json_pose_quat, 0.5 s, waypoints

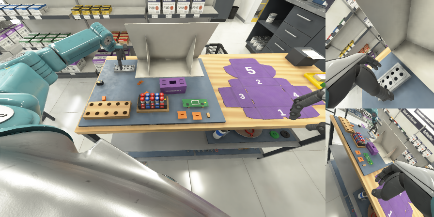R 443 -227 210, 0 0 -100, 57 82 0, 22, tips 15 28 124, 23 65 125, 6 65 125. L 576 548 63, 0 0 -100, -85 -52 0, 82, tips 15 2 125, 24 -95 126, 6 -95 126. Base. Camera 137 34 477, 50 27 -82, 47 -88 0
{"right": {"position": [0.443, -0.227, 0.210], "rotation": [0.000, -0.300, -0.954, -0.001], "gripper": 0.022, "thumb": [0.015, 0.028, 0.124], "index": [0.023, 0.065, 0.125], "middle": [0.006, 0.065, 0.125]}, "left": {"position": [0.576, 0.548, 0.063], "rotation": [0.001, 0.873, -0.488, -0.002], "gripper": 0.082, "thumb": [0.015, 0.002, 0.125], "index": [0.024, -0.095, 0.126], "middle": [0.006, -0.095, 0.126]}, "base": [0.000, 0.000, 0.000]}

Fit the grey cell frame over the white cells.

{"right": {"thumb": [0.015, 0.029, 0.124], "middle": [0.006, 0.064, 0.125]}, "left": {"position": [0.579, 0.547, 0.027], "rotation": [0.001, 0.871, -0.491, -0.001], "gripper": 0.083, "middle": [0.006, -0.096, 0.126]}}
